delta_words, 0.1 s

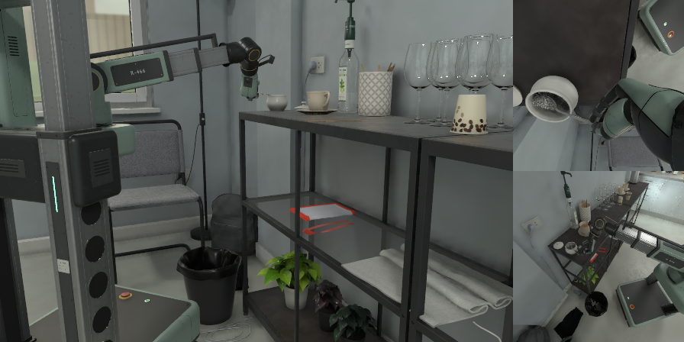R -4 26 1713, 15 23 96, -22 96 -19, 0, tips 15 39 124, 23 51 125, 5 50 125, -10 43 56. Camera 1022, 0 20 98, 100 1 0

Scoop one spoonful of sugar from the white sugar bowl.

R left 8 down 7 near 2 cw 1 tipright 8t499515494i498492497m500493496r500500500
